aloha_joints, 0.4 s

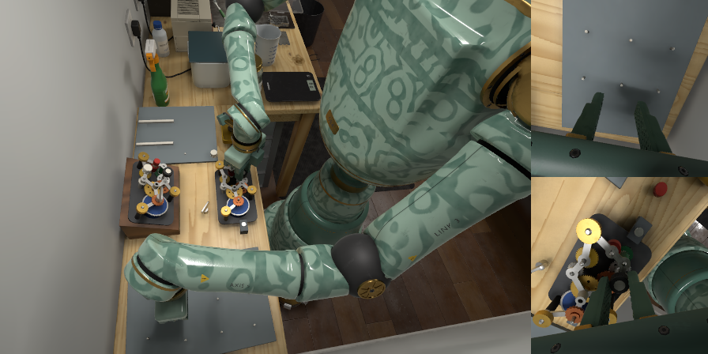R joints 59 16 -100 96 80 -89 -20, 332 -27 72, 1 1 -100, -73 -68 -2, 23. L joints 37 16 -23 66 64 -116 48, 517 260 98, 0 0 -100, 8 100 0, 40. Torso joints 462. Base. Camera 449 394 731, -22 -50 -84, -97 23 12
[0.652, 0.276, -0.405, 1.156, 1.118, -2.024, 0.839, 0.37, 1.022, 0.288, -1.743, 1.667, 1.399, -1.559, -0.353, 0.21, 0.462, 0.000, 0.000, 0.000]

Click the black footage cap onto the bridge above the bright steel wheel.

[0.653, 0.276, -0.405, 1.154, 1.117, -2.023, 0.838, 0.37, 1.021, 0.287, -1.744, 1.665, 1.399, -1.558, -0.354, 0.34, 0.462, 0.000, 0.000, 0.000]
